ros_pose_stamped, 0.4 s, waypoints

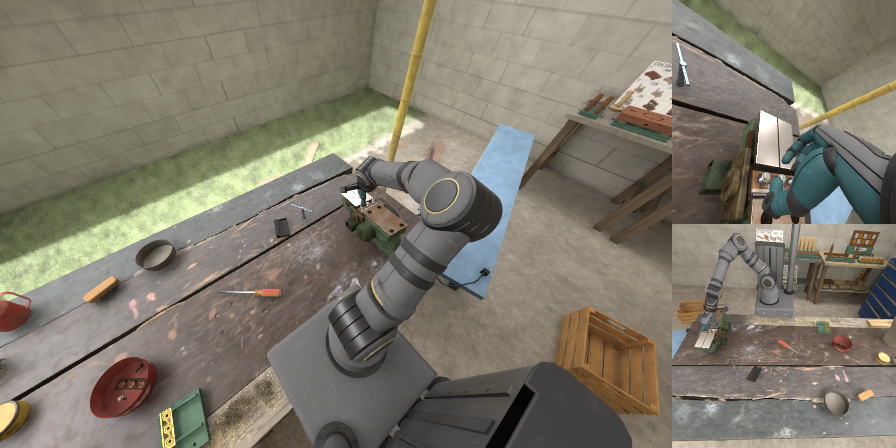R 391 -322 972, -14 1 -99, 77 -63 -12, 12, tips 14 20 90, 15 54 92, 5 36 62. Base. Head -38 52. Camera -2 111 1560, 49 -39 -78, -62 -78 0
pose: {position: {x: 0.3912, y: -0.3217, z: 0.9717}, orientation: {x: -0.900, y: -0.431, z: 0.059, w: 0.036}}
gripper: {position: 0.0122}
thumb: {thumb_x: 0.0138, thumb_y: 0.0201, thumb_z: 0.0905}
index: {index_x: 0.0146, index_y: 0.0536, index_z: 0.0917}
middle: {middle_x: 0.0049, middle_y: 0.0362, middle_z: 0.0620}
base: {forward: 0.0000, left: 0.0000, turn_left: 0.000}
head: {pan: -0.669, tilt: 0.899}

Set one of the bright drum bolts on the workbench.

pose: {position: {x: 0.3890, y: -0.3233, z: 0.9714}, orientation: {x: -0.899, y: -0.432, z: 0.060, w: 0.037}}
gripper: {position: 0.0087}
thumb: {thumb_x: 0.0140, thumb_y: 0.0238, thumb_z: 0.0898}
index: {index_x: 0.0147, index_y: 0.0514, index_z: 0.0908}
middle: {middle_x: 0.0049, middle_y: 0.0364, middle_z: 0.0620}
base: {forward: 0.0002, left: -0.0001, turn_left: 0.000}
head: {pan: -0.667, tilt: 0.899}
